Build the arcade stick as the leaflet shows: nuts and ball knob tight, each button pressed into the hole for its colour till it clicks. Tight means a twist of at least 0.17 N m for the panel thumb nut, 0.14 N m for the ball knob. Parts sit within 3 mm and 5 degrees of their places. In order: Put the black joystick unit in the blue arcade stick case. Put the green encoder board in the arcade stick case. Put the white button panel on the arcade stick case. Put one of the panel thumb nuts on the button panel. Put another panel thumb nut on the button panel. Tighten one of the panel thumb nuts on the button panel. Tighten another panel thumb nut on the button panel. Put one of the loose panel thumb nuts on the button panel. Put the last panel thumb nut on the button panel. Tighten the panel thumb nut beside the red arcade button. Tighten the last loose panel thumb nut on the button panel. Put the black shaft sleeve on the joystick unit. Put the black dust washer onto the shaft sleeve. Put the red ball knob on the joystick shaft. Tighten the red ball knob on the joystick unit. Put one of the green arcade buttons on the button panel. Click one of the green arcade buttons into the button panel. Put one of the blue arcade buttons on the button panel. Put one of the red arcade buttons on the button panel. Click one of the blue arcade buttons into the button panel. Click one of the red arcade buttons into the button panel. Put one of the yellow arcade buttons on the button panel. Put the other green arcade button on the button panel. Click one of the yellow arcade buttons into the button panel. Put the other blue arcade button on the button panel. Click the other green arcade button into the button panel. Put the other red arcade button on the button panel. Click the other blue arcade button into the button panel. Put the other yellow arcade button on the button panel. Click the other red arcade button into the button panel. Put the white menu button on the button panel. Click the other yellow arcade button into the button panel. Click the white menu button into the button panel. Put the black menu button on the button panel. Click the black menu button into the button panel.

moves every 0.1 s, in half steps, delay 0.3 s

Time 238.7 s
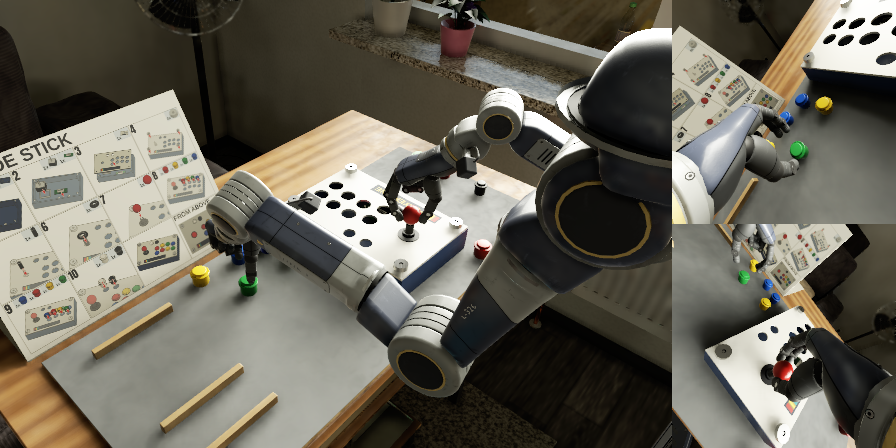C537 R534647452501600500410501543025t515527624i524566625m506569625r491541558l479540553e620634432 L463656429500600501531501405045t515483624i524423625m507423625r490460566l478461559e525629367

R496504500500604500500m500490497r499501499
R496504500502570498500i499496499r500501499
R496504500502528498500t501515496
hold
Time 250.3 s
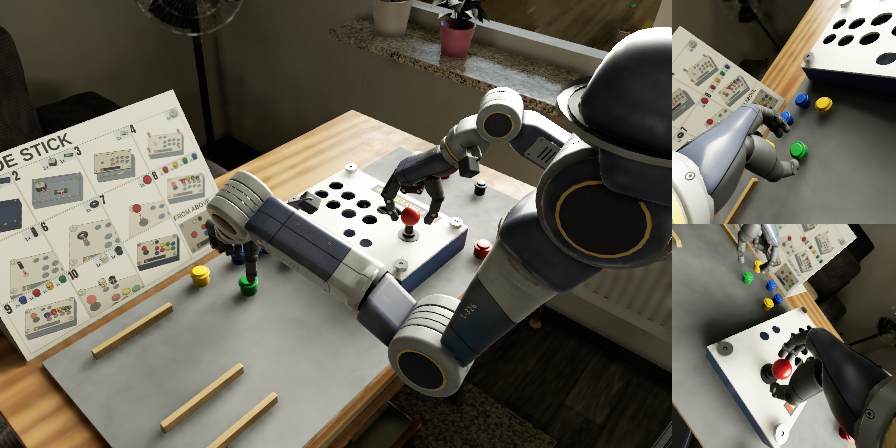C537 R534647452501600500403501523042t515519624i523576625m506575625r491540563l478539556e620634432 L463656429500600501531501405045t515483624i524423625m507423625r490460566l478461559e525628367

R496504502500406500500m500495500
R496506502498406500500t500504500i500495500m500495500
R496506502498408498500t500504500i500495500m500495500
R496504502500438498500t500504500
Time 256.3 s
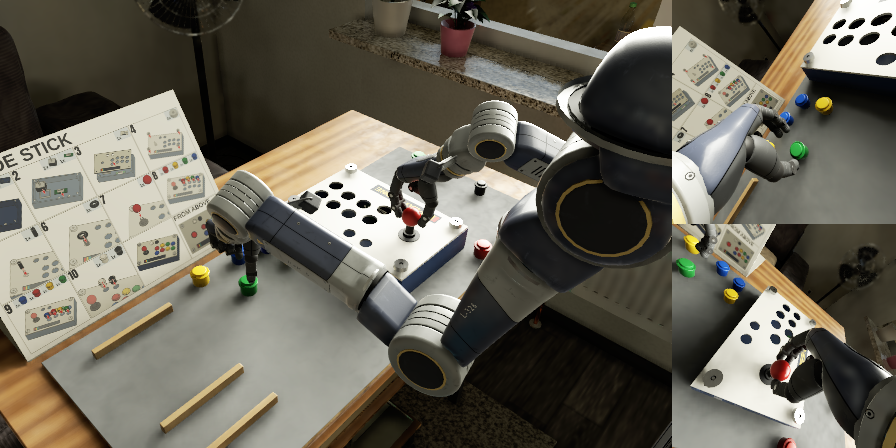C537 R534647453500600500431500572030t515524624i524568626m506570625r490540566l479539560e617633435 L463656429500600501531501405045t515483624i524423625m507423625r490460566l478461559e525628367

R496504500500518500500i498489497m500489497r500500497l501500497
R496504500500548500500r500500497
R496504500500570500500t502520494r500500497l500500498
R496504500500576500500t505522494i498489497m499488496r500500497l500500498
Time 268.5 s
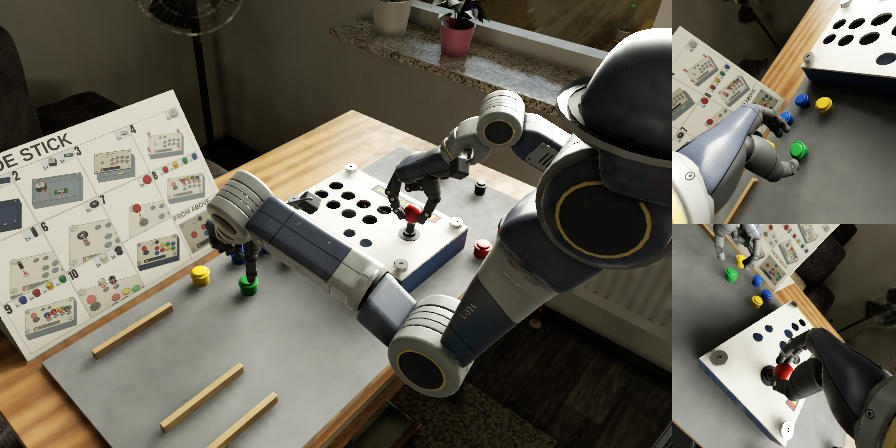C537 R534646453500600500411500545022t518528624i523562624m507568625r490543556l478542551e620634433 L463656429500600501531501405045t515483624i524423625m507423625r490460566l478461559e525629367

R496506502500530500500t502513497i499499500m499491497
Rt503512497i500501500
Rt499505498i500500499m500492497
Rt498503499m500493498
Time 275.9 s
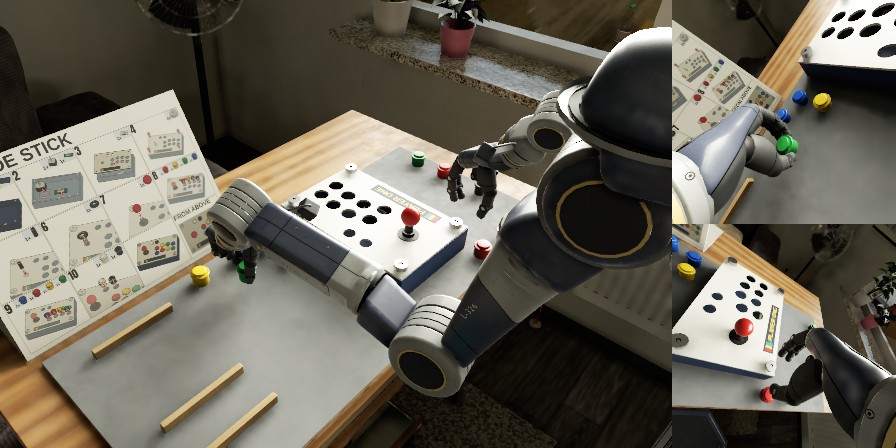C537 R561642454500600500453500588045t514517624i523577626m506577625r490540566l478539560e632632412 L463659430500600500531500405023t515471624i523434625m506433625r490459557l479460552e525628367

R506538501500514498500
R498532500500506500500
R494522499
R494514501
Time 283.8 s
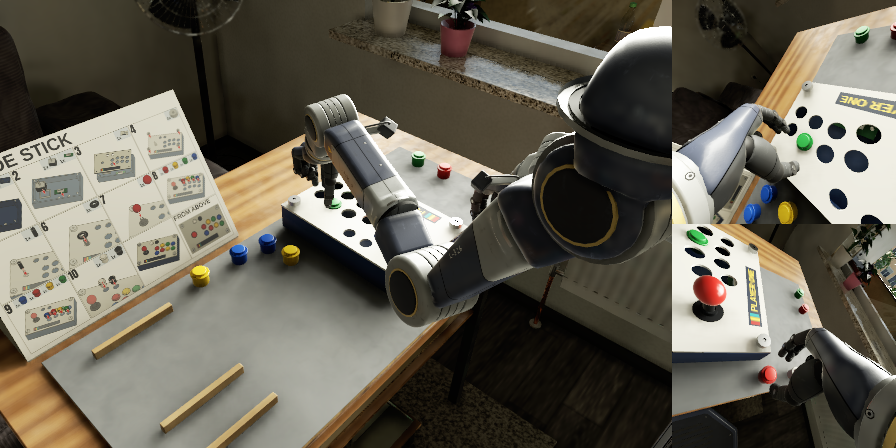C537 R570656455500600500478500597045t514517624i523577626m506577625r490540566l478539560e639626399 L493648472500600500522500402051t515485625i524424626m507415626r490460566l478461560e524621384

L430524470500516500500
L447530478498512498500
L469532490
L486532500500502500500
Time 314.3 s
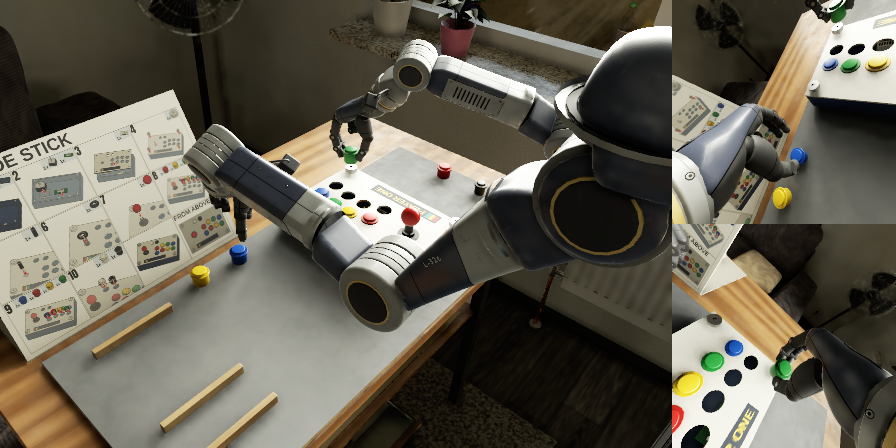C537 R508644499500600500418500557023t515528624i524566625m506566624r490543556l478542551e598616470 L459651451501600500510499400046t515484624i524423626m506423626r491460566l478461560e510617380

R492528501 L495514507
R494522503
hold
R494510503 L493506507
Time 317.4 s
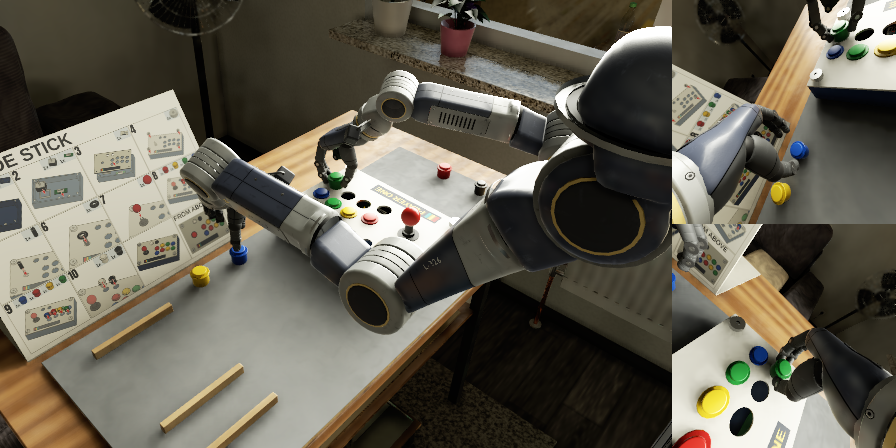C537 R501655492500600500417500556023t515528624i524566625m506566624r490543556l478542551e594617466 L456656449500600500513500401046t515484624i524423626m506423626r491460566l478461560e510617379

Rt500497500i500503500m500504500 L495542507
R494504503t500497500i500504500m500504500 L497534504t500496500i500504500m500505500
Ri500504500m500502500 L495524505t500488500i500512500m500513500
R495502505 Lt500488500i500512500
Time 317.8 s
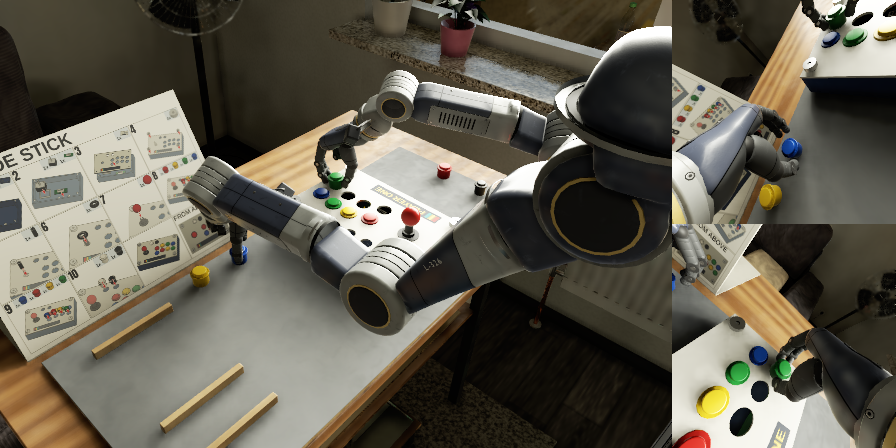C537 R501655492500600500417500556026t515526624i524567626m506568625r490543556l478542551e594617466 L456664450500600500512500401046t515484624i524423626m506423626r491460566l478461560e511617379

R495500505t500499500r500499502l500499501 L495516505t500496499i500502499m500502499r500500499
R494496503t500504500i500495500m500496500r500497511l501497509 Lt500493498i500503499m500503498r500499498l501499498
R494496503i500489500m500490500r500497510 Lt501489497i499505499m500505498r500500497
R495498505t500502500i500497500m500499500 Lr500500497l501500497
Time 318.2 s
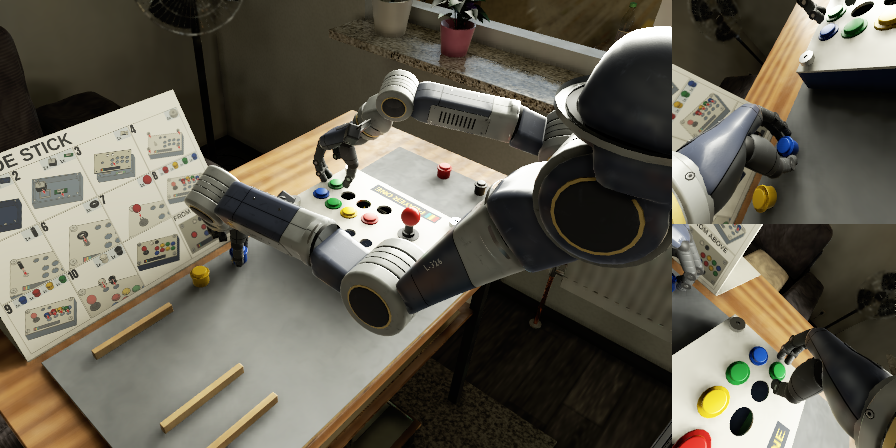C537 R501654492500600500417500556033t515524624i524572626m506571625r490543556l478542551e594617466 L456667450500600500512500401026t515474625i524433626m506434626r491460566l478461560e511617379

R495502505t501506499i499498499m500499499r500500501l500500501 Lr499500497l500500497
Rt500501500i500496499m500497500r500500501 Lt500490498r499500497
R494508503t500503500i500495500m500496500 L495508505m500505498r500500497l500500498
R494510503t500502501m500496501 L495498505r500499497l500499498
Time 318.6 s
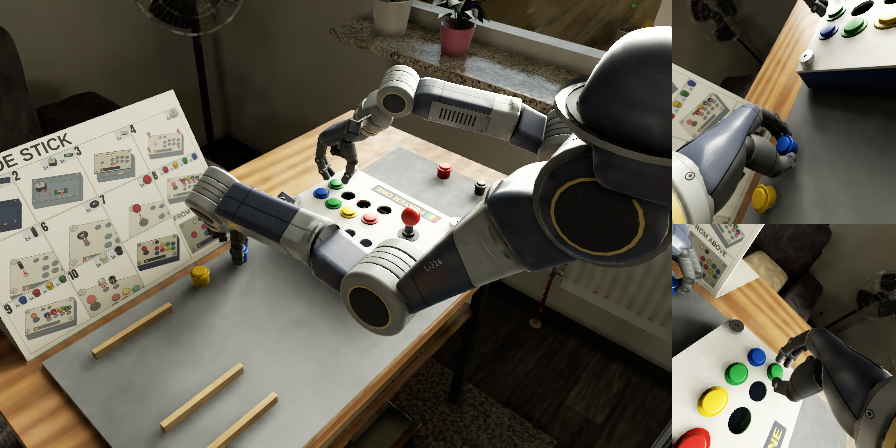C537 R501653492500600500417500556023t515527624i524565626m506565625r490540565l479539559e594617467 L456667450500600500512500401023t515472624i524434625m506434625r491460564l479460558e511617379

R494514503 L495488505
R494518503t500499500m500499500 L495478505r500499497l500499498
R494522503t500505499i499497500m500497499r500500499 L493472505500500500500
R494522503t500507498i499496499m500496498r500500497l500501498 L493474507
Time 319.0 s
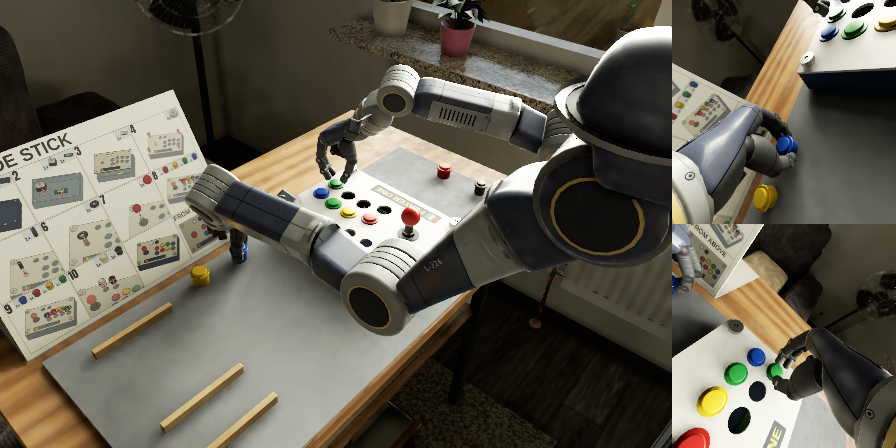C537 R501653492500600500417500556017t515530624i524561625m506562625r490540566l479539559e594617467 L456666450500600500512500401023t515472624i523434625m506434625r490460560l479460554e511617379

R494522503i500496499l501500497 L493486507r500499499l500499498
R494524503r500500497l501500497
R496524502m500497499r500500497l500500498
Rl500501498 Lr499499499
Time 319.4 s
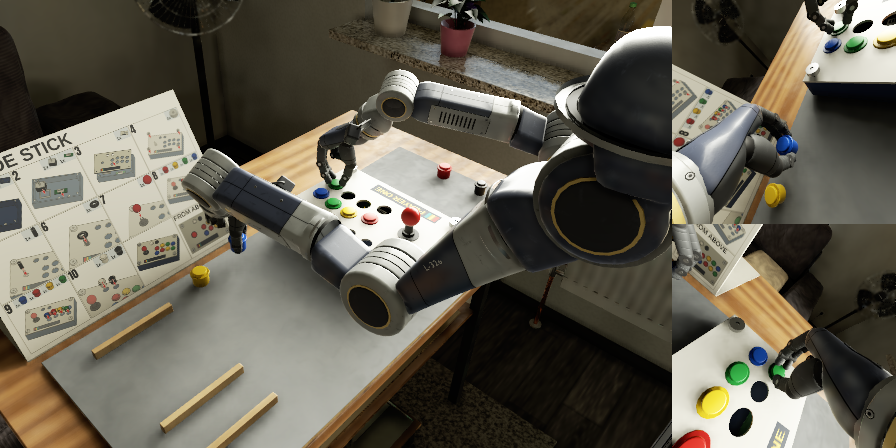C537 R501655492500600500417499556014t515531624i523559625m506561625r490540565l479539559e594617466 L456659449500600500512500401023t515472624i523434625m506434625r490459557l478459552e511617379

R496522502r500501498 L493510507
hold
hold
hold
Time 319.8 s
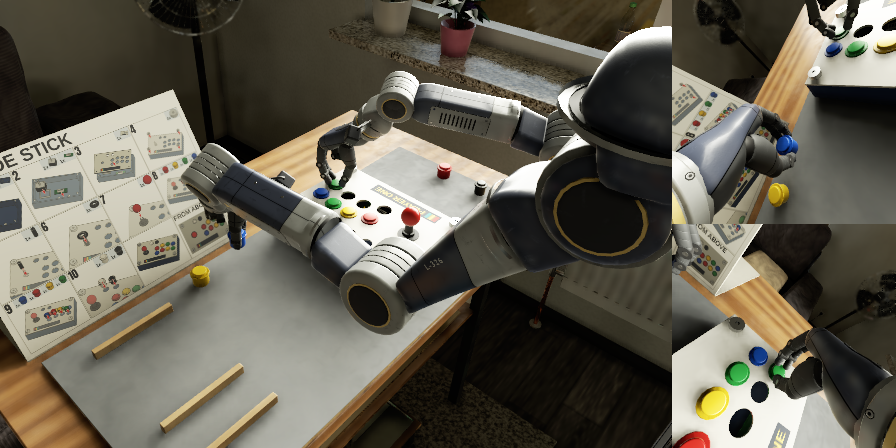C537 R501655493499600500418499557013t515531624i524559625m506560625r490540561l479540555e594617466 L456658450500600500512500401023t515472624i523434625m506434625r490458556l478458551e510617380

L495514507
L495518507
hold
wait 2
R496498502t501503500i500499500m500499500 L516498512
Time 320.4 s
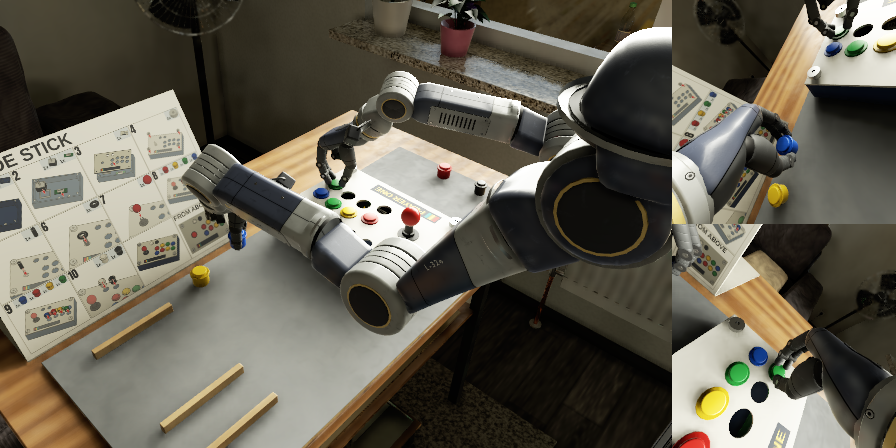C537 R501655493499600500418499557013t515531624i524559625m506560625r490541561l479540555e594617466 L456658450500600500512500401023t515472624i523434625m506434625r490457556l478458551e510617379

R502476504500502498500t499500500i500499500m500499500 L541484519
R530466518500508500500t500497500i500502500m500501499e548522496 L566478528
R563472535500514500500t500489500i500512500m500510500r500500502l500500502 L586474532
R579488541500516498500t500484500i500518500m500516500r500499503l500499503 L597478535
R582498543500516498500t500488501m500514501r500500504l500499504 L597484537
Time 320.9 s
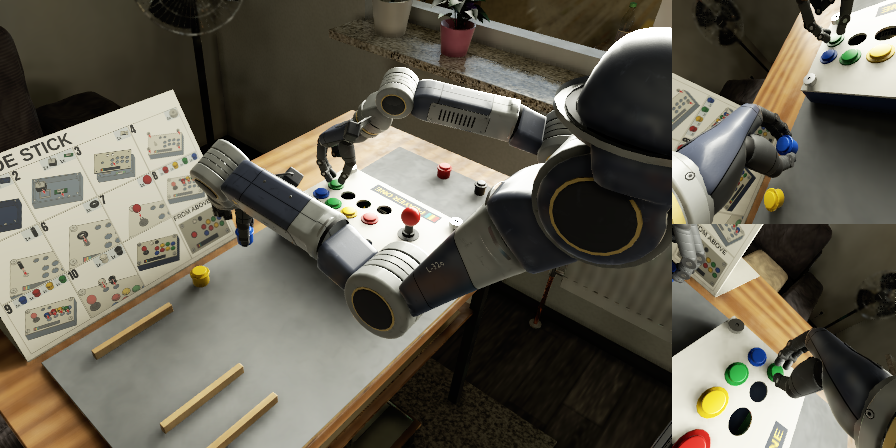C537 R501653492500600500418500557010t516534624i524558625m506560625r490541561l479540555e594617466 L459657451500600500512500401023t515472624i523434625m506434625r490457556l478458551e513619379

R578504545498516498500t500493500i500508500r500500502 L593488537
R578506545500516498500t500498500r500500502 L593490537
R578508543500518498500 L595492537
R580510543500518498500 L595494537500502500500
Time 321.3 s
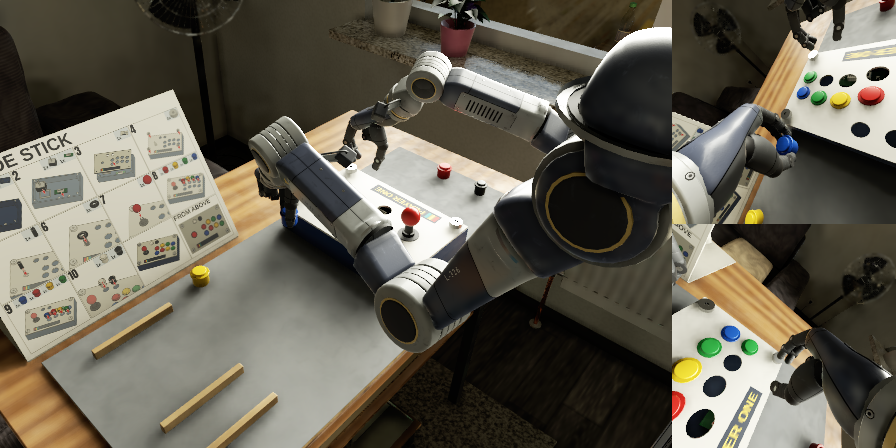C537 R518647500500600500425500566040t515519624i524574625m506574625r490540564l479539558e605621465 L482650458500600500512500401023t515472624i523434625m506434625r490457556l478458551e522624378

R580510543500516500500 L597496537t501491498i500505498
R580514543500516500500 L595498535
R578516543500518498500 L580504531
R575518541500516498500e538520447 L561510525
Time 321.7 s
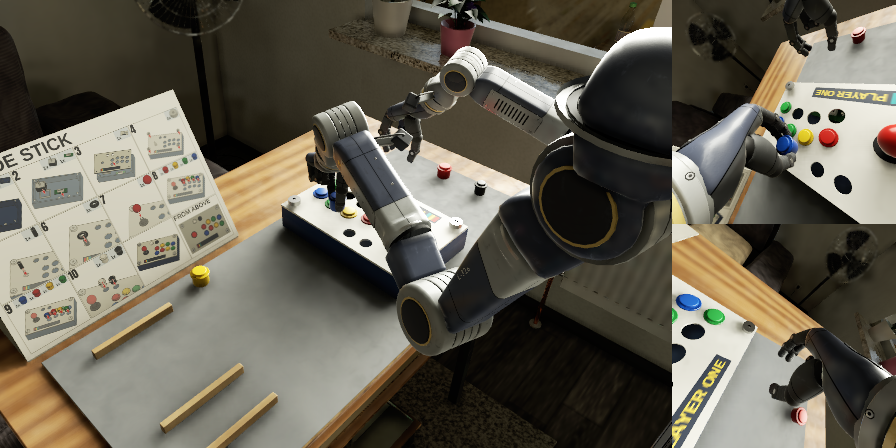C537 R536648510500600500435500576045t515517624i524576625m506577625r490540566l479539559e614626460 L504647465500600500512500401023t515472624i523434625m506434625r490457556l478458551e529626378

R563520535500514498500 L534518516
R546522527500510498500 L511526509
R524526517500506498500 L498524504
R505528505 L497516504
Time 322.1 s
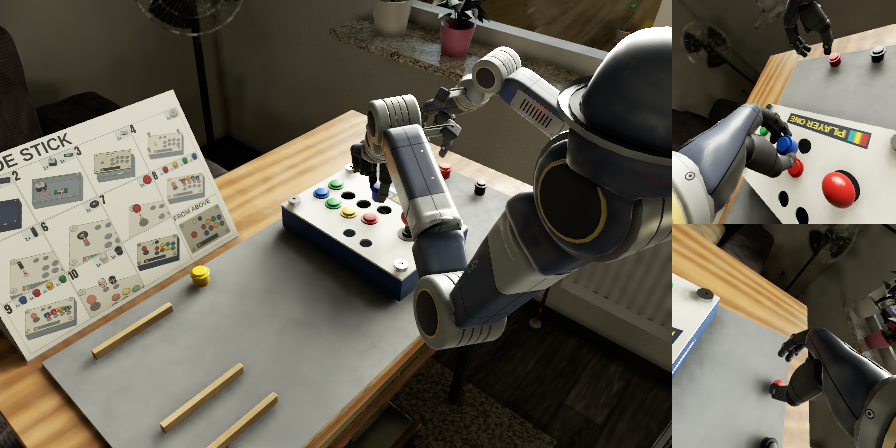C537 R555650519500600500445500584045t515517624i524576625m506577625r490540566l479539559e621629454 L522647471500600500511500401023t515472624i524435625m506434625r490457556l478458551e533627379

R496522502 L497510504
R494516503500500500500
hold
hold
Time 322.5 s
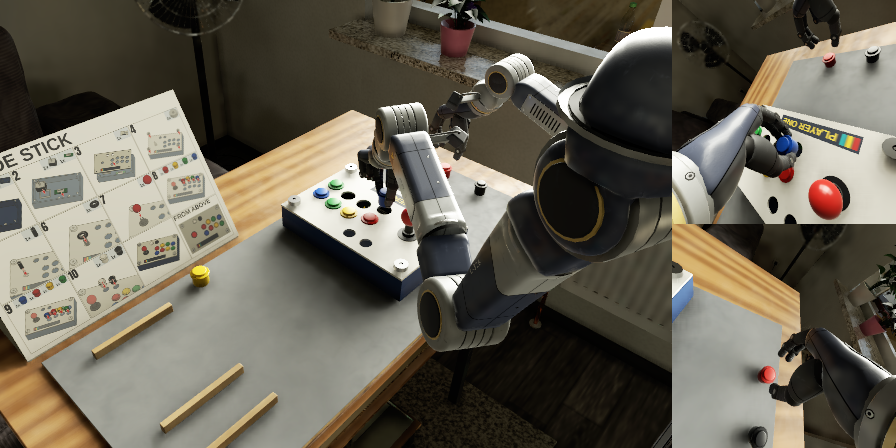C537 R562654522500600500450500587045t515517624i524576625m506577625r490540566l479539559e622630451 L524650472500600500511500401023t515472624i524435625m506434625r490457556l478458551e534627379

hold
R494506503
hold
L497502504
hold
L496502502
hold
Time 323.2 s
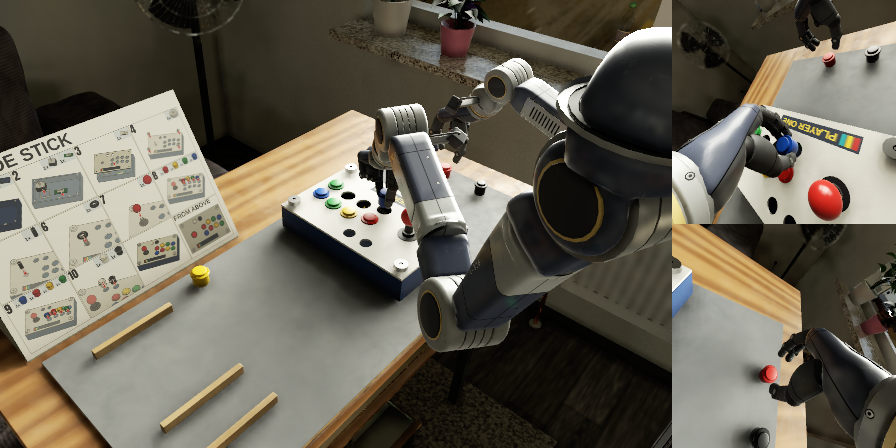C537 R562656522500600500450500587045t515517624i524576625m506577625r490540566l479539559e622630450 L524651472500600500511500401023t515472624i524435625m506434625r490457556l478458551e534627378

hold
hold
L495510505
L495514505
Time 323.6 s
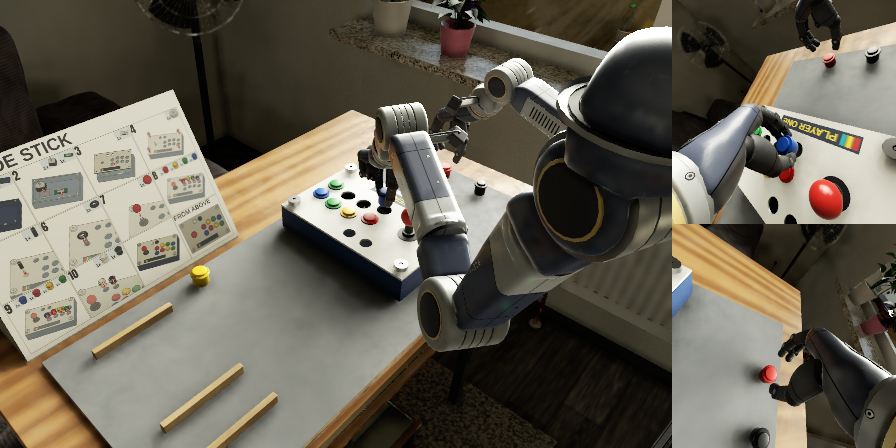C537 R562656522500600500450500587045t515517624i524576625m506577625r490540566l479539559e622630450 L524650472500600500511500401023t515472624i524435625m506434625r490457556l478458551e534627379

L495516505
L496518502
L496518502
L497518504
L497518504
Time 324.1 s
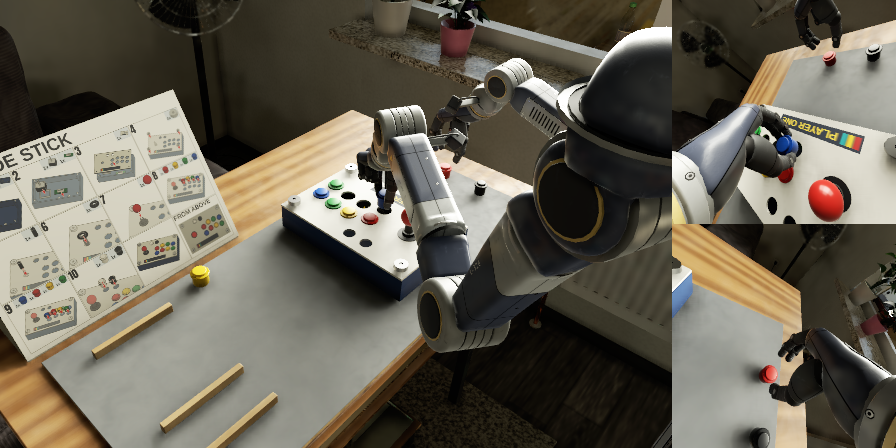C537 R562656522500600500450500587045t515517624i524576625m506577625r490540566l479539559e622630450 L524652472500600500511500401023t515472624i524435625m506434625r490457556l478458551e534627378

L498516504t502490498m500504499
hold
L496508502
Lt501494498i499503499m500503499
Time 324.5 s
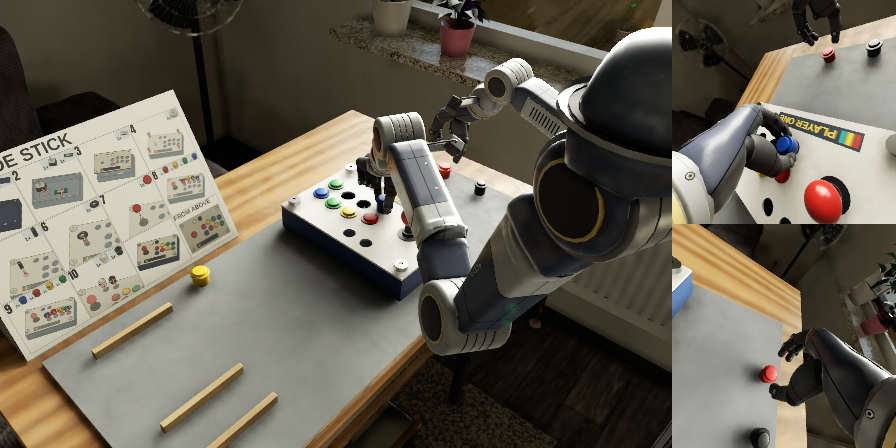C537 R562656522500600500450500587045t515517624i524576625m506577625r490540566l479539559e622630450 L524655472500600500511500401023t515472624i524435625m506434625r490457556l478458551e534628377

hold
R494508503 Lt500496499
R494522501 Lt500498500i500501500m500501500
R494540501 Lt500500501i500499500m500499500
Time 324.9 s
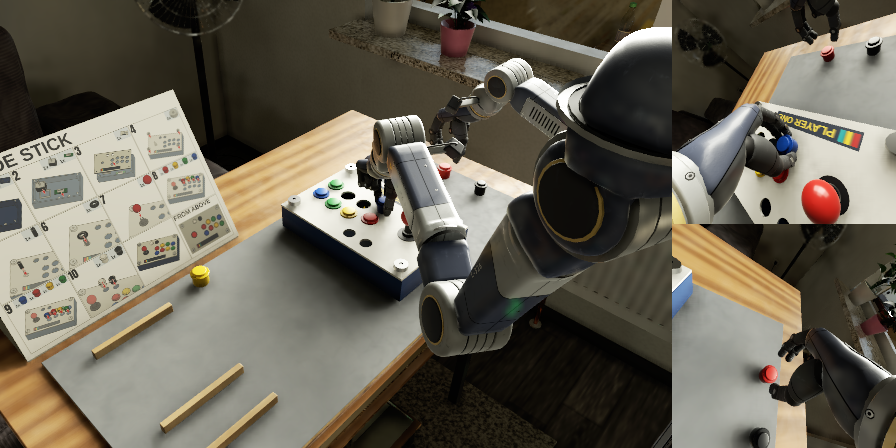C537 R562656522500600500450500587045t515517624i524576625m506577625r490540566l479539559e622630450 L524655472500600500511500401023t516472624i524434625m506434625r490457556l478458551e534628377

R494548501 Lt500501500i500498500m500497500
R494546501 Lt500503500i500497500m500496500
R494536501 Lt500504500i500496500m500496500
R494524503t500505500i500496500m500496500 L497504504t500503500i500498500
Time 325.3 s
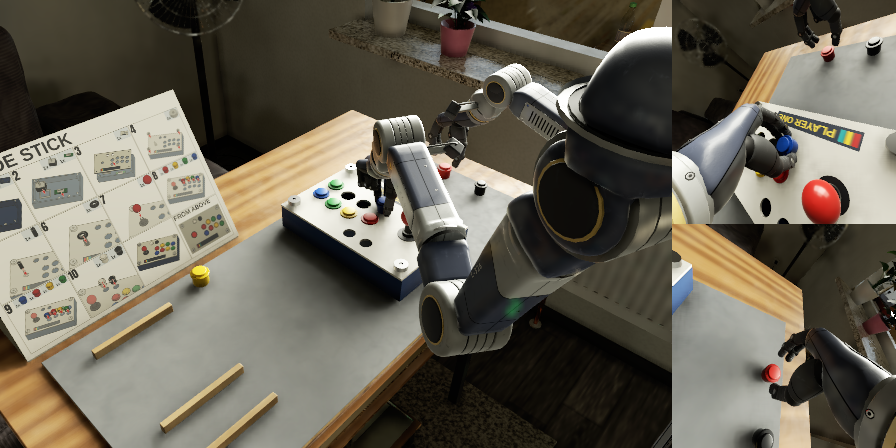C537 R562660522500600500450500587045t515517624i524576625m506577625r490540566l479539559e622631449 L524655472500600500511500401025t516473624i524433625m506434625r490457556l478458551e534628377

R494514503t500512500i500488500m500488500 L497502504
R494508503t500512500m500488500 L497498504t500501500i500499500m500499500r500500503l500501503
Rt500503500i499499500m500499500 L497496504t499501500r500501504
Rt501507498i499499499m500498498r500500498l500500499 L496494502t499495500i500502501m500504500r500502510l501503508
